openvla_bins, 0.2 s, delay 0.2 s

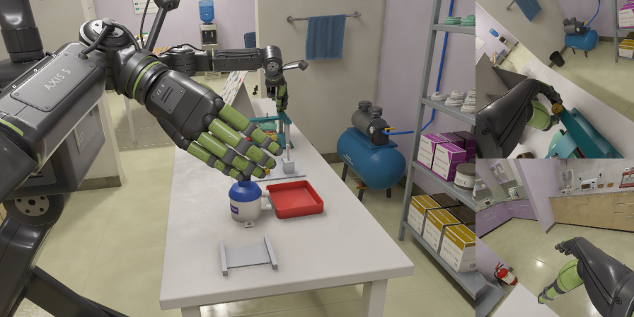R 18 -28 474, 74 45 50, 36 36 -86, 96, tips 15 -12 123, 21 106 124, 4 106 125, -13 107 122, -28 104 102. L 161 -192 1330, 6 91 42, -22 42 -88, 16, tips 9 -32 124, 28 -59 124, 12 -66 125, -10 -41 72, -22 -40 65. Base. Camera 497, -6 -91 -41

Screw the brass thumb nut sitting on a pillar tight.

128 128 128 128 128 128 255 128 128 128 128 128 128 128 128 128 128 128 128 128 128 128 128 128 128 128 128 128 68 129 130 128 129 126 128 126 127 128 128 128 128 128 128 128 128 128 128
